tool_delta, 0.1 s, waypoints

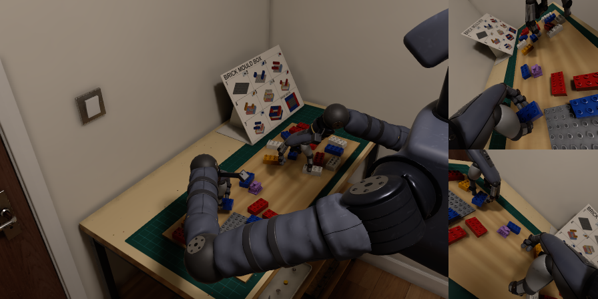R 201 746 1037, 0 100 0, -85 0 52, 75, tips 15 2 124, 24 91 125, 6 92 125, -10 40 66, -22 39 60. L -37 796 931, 0 100 0, -25 0 -97, 29, tips 15 -22 124, 23 -66 126, 6 -66 126, -10 -40 66, -21 -39 59. Camera 852, -2 55 84, 100 4 0

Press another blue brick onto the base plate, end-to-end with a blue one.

R500499500500500500502t500500500i500500500m500500500r500500499l501500498 L553522493501501535482t503468489i498516495m499516493r500500495l501499496
